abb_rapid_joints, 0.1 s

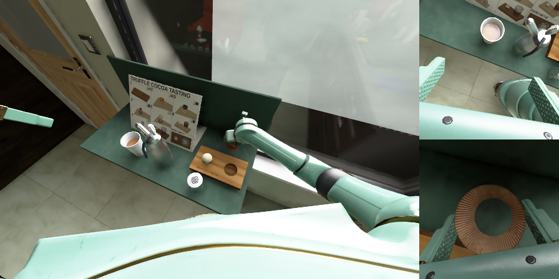R joints 29 28 -49 98 44 -91 -102, 488 -173 86, 47 -1 -88, -4 -100 -1, 81. L joints -4 82 32 126 -123 109 -22, 367 395 426, 42 -16 -90, -35 -94 1, 110. Torso joints 494. Base. Head -6 55. Camera 97 -7 661, 57 -6 -82, -10 -99 0
T_ROB_R: MoveAbsJ [28.6,27.8,-48.9,97.5,43.9,-91.0,-102.3], vmax, fine, tool0;
T_ROB_R: g_MoveTo 80.8;
T_ROB_L: MoveAbsJ [-4.3,81.9,32.1,126.0,-122.6,109.4,-21.5], vmax, fine, tool0;
T_ROB_L: g_MoveTo 110.0;
Set_torso [494.3];
Set_base [0.0,0.0,0.0];
Set_head [-6.0,55.1];

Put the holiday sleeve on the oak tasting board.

T_ROB_R: MoveAbsJ [26.8,27.5,-46.4,107.4,48.5,-105.5,-92.1], vmax, fine, tool0;
T_ROB_R: g_MoveTo 76.6;
T_ROB_L: MoveAbsJ [-4.3,81.8,32.1,126.0,-122.7,109.5,-21.6], vmax, fine, tool0;
Set_base [0.0,-0.2,0.0];
